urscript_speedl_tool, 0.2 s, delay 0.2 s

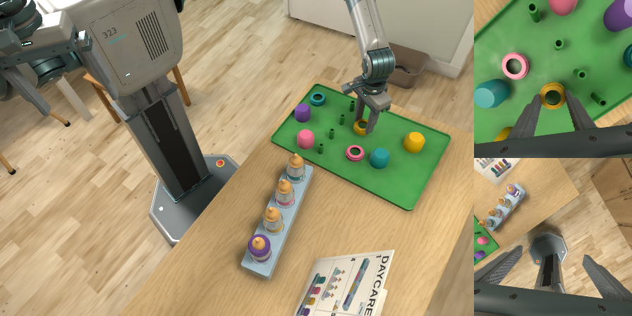R -378 453 476, 0 100 0, -99 0 -17, 128. L 289 954 747, 0 100 0, -39 0 92, 50. Base. Camera 998, -12 82 56, 99 14 0

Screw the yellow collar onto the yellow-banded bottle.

speedl(in_tool([0.001, 0.001, 0.000, 0.00, 0.00, 0.00]), a=5) # right
rq_move(0) # right
speedl(in_tool([0.144, -0.085, -0.059, 0.01, 0.00, -0.75]), a=5) # left
rq_move(175) # left
set_base([0.000, 0.000, 0.00])
